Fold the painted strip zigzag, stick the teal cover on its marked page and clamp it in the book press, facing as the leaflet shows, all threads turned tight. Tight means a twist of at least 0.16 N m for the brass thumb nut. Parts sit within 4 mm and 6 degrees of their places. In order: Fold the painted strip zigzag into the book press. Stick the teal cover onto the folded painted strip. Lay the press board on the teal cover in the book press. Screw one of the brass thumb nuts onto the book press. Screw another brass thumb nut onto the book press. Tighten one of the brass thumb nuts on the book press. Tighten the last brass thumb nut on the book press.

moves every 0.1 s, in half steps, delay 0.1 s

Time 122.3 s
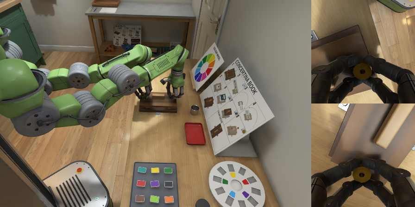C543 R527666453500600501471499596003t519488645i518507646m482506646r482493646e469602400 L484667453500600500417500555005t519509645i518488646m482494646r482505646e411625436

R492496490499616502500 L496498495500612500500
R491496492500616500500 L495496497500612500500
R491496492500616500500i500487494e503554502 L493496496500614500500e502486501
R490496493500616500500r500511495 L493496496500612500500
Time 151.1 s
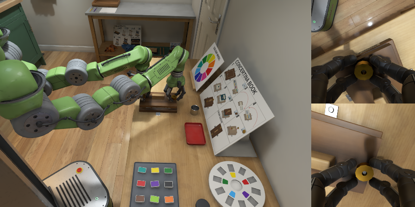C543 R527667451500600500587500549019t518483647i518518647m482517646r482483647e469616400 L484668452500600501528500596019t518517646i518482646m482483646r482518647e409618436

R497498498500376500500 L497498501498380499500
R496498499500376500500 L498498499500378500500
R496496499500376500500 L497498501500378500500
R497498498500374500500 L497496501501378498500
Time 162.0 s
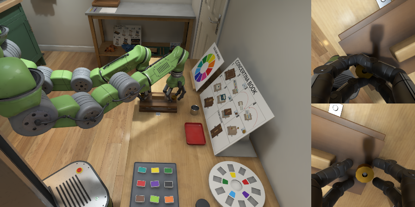C543 R527668452500600500593500536031t518477646i518523647m482523647r482477646e469611400 L483668453500600500582500443000t522496641i518488647m482503642r482512648e413632437

L499500497500536500500
L501500496500526500500
L499500497t497499500i500521491m500506498
L499500497500504500500t497500500m500506497r500476489
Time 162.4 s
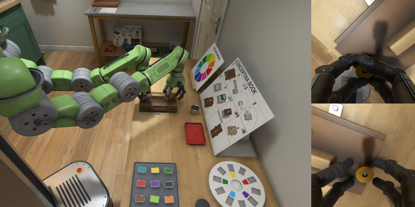C543 R527668452500600500593500536031t518477646i518523647m482523647r482477646e469611400 L484667453500600500571500430000t521497642i518489648m482503642r482511649e413632437

Li500522490e496490499
Lm500507497r500475489
hold
hold
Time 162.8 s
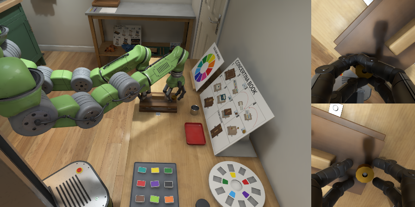C543 R527668452500600500593500536031t518477646i518523647m482523647r482477646e469611400 L484667453500600500571500429000t521497642i518489648m482503643r482511649e413632437

hold
Lt497499500
R499500497
hold
Li500523490
hold
R497498501
Lm500508496
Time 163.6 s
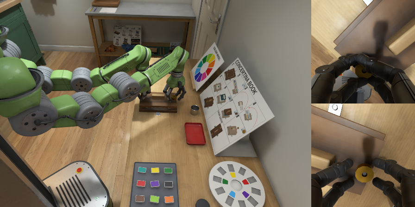C543 R527668452500600500593500536031t518477646i518523647m482523647r482477646e469611400 L484667453500600500571500429000t521497643i518489649m482502643r482511649e413632437

Lt497499499
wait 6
L498498499500500500500
hold
hold
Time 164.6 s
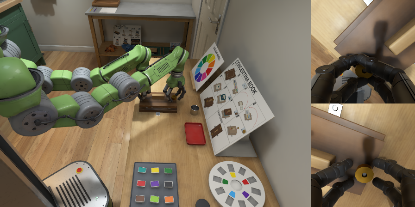C543 R527668452500600500593500536031t518477646i518523647m482523647r482477646e469611400 L484667453500600500571500430000t521497642i518489649m482503643r482511649e413631437

Lr500475488
Rt500495500i500504500m500504500r500496500 Lt499500500i500520491m500506497r500477490
Rt500490500i500510500m500510500r500490500 Lt499512503i500507495m500492501r500492495
Rr500491500 L499500497t499529504i500487498m500473503r500513497
R498498499 L499500497501504498500t498535504i500477499m500463503r500524498
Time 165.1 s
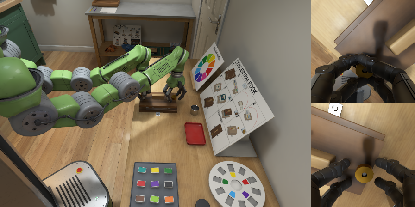C543 R527668452500600500593500536046t518469647i518531647m482531647r482469647e469611400 L483668453500600500571500430000t521499640i518487647m482501642r482512648e413632437

Lt498538506m500460504r500525499
Lt497527502m500476501
Lt498507500m500493500r500506499
Lt499499500m500501500r500501500
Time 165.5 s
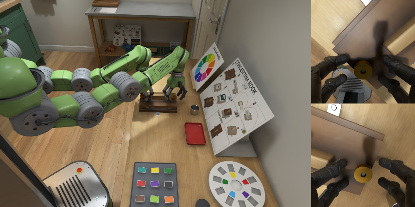C543 R527668452500600501593500535050t518467646i518533647m482533647r482467646e469611400 L484668452500600500570500428055t518538646i518467647m482463646r482535647e413632437

R494496498 Lt500495500i500500499r500498500
hold
Lm500502500r500498500
hold
hold
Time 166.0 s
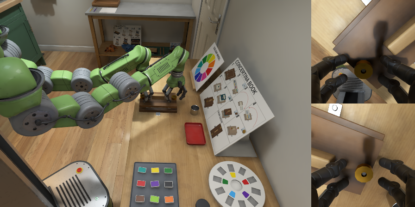C543 R527668452500600501593500536050t518467646i518533647m482533647r482467646e469611400 L484668452500600500570500428051t518534646i518467646m482467646r482533647e413632437

hold
R498488499 L496496499
R499470502
R504450501501500498500 L497492501500496500500
R513436499507500493500 L498480499500490500500
